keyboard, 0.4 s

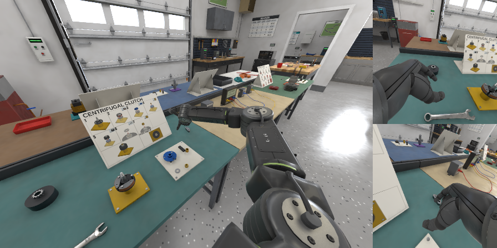R -38 434 645, -38 91 17, 41 0 91, 33, tips 13 8 105, 12 71 106, 5 37 62, -8 34 55, -18 33 50. L -424 340 42, 41 67 62, 83 1 -55, 18, tips 13 -18 105, 12 -61 106, 5 -37 62, -8 -33 55, -18 -33 50. Base. Camera 543, 0 55 84, 100 0 0

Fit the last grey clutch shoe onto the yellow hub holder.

R> d26 f7 w44 i5 e15 j7
